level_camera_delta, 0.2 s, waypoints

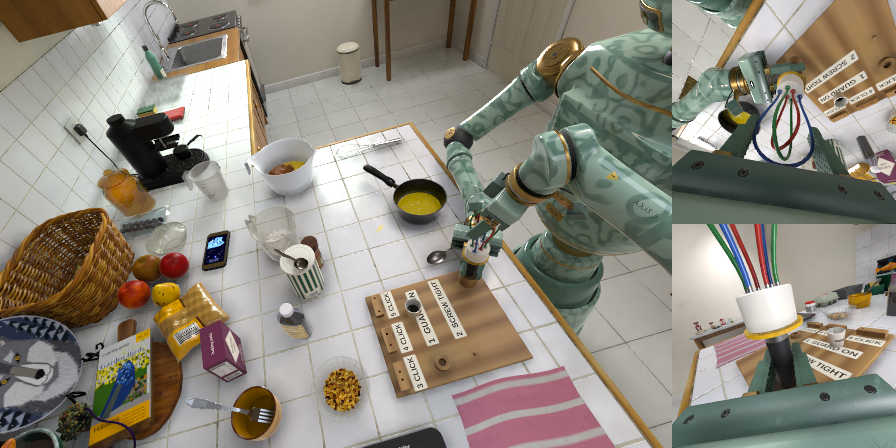R 216 661 383, -38 0 -93, -93 -1 38, 23. L 220 503 404, -25 93 26, -69 2 -72, 69. Base. Camera 736, -12 75 65, 99 16 0

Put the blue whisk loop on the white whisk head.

R500500500500500500477 L499510500500500499490 B500500500
